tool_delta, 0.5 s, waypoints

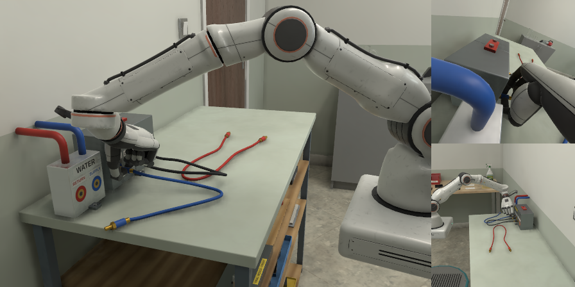R -249 404 949, -18 95 26, 49 -14 86, 0, tips 19 53 153, 26 81 156, 9 64 89, -15 61 79, -31 60 72. Base. Camera 442, -1 32 95, 100 2 0

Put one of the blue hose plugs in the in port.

R500500500501500493500t500500500i500500500m500500500r500501500l501500500 B500500500
